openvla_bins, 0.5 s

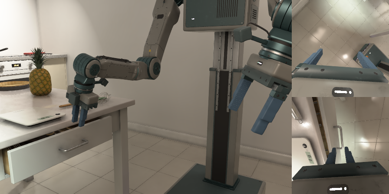R -242 86 906, -23 90 36, 79 39 -48, 26. L 206 37 524, -35 89 28, -5 -31 95, 110. Camera 1047, -1 -98 -21

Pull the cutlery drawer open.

131 146 128 154 133 125 60 128 128 128 128 128 128 255
